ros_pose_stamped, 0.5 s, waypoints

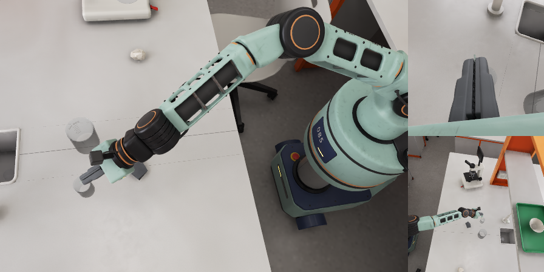R 922 111 139, 82 23 -52, 41 -87 26, 0. Camera 754 354 887, -17 -39 -90, -98 17 11
pose: {position: {x: 0.9216, y: 0.1107, z: 0.1391}, orientation: {x: 0.834, y: 0.251, z: 0.491, w: 0.010}}
gripper: {position: 0.0003}

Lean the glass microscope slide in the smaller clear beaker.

pose: {position: {x: 0.9413, y: 0.1071, z: 0.0991}, orientation: {x: 0.832, y: 0.256, z: 0.493, w: 0.016}}
gripper: {position: 0.0000}
